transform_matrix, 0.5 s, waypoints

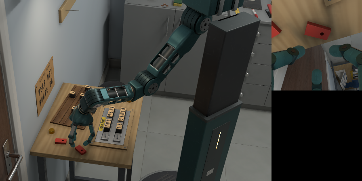R 135 558 71, -13 27 -95, -98 8 16, 47, tips 0 -31 152, 28 16 153, -27 16 153. Base. Camera -946 1174 1239, 62 -53 -58, -61 -79 7
matrix: -0.122 -0.984 -0.131 0.135 -0.960 0.084 0.267 0.558 -0.252 0.159 -0.955 0.071; gripper: 0.047; thumb: 0.000 -0.031 0.152; index: 0.028 0.016 0.153; middle: -0.027 0.016 0.153
base: 0.000 0.000 0.000

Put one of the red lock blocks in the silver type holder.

matrix: 0.558 -0.754 -0.347 0.129 -0.772 -0.625 0.118 0.549 -0.306 0.202 -0.930 0.073; gripper: 0.037; thumb: 0.000 -0.029 0.152; index: 0.025 0.014 0.152; middle: -0.024 0.014 0.152
